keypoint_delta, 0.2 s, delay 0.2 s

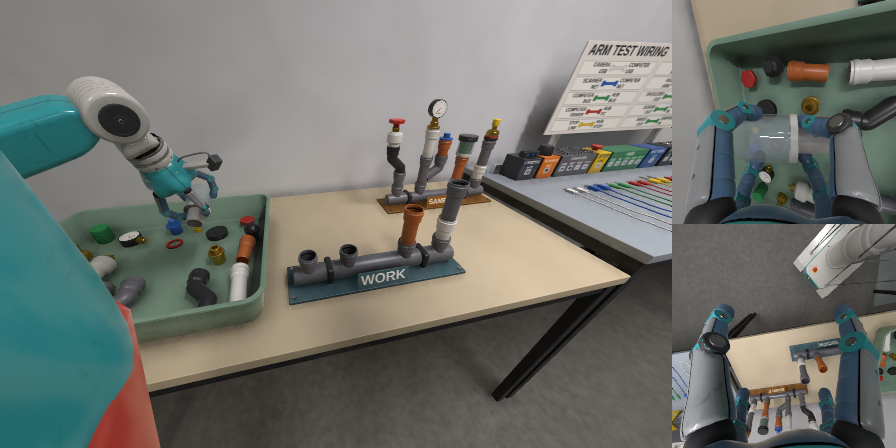R 352 -69 144, 0 100 0, -73 0 68, 126, tips 0 -73 123, 72 0 123, 0 72 123, -72 0 123. L -300 232 426, 3 91 42, 82 22 -53, 52, tips 0 26 122, 39 0 122, 0 -39 122, -27 0 122. Base. Head 43 33. Camera 397, 0 55 84, 100 0 0

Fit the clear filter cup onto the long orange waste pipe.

R500500500t500500500i500500500m500500500r500500500 L586488477498471559528462543t500478489i466502487m498534487r531502484 B500500500
